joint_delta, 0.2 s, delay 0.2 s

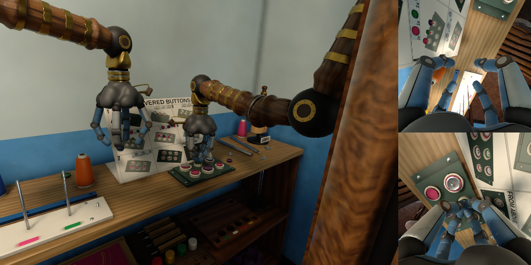R joints -57 13 48 90 -10 -99 68, 588 -90 53, 0 0 -100, 49 -87 0, 0, tips 0 -9 179, 12 0 180, -1 8 179, -13 2 181. L joints 55 65 -112 112 -121 81 -44, 552 198 171, 0 0 -100, -32 -95 0, 70, tips 0 45 179, 45 0 179, 0 -45 179, -45 0 179. Torso joints 616. Base. Camera -100 281 392, 84 -45 -29, -46 -89 4

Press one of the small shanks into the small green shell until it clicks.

R500499499507500492500504t500498500i502500500m500503500r497500500 L501500500502500501501499t500499500i500500500m500500500r500500500 B500500500
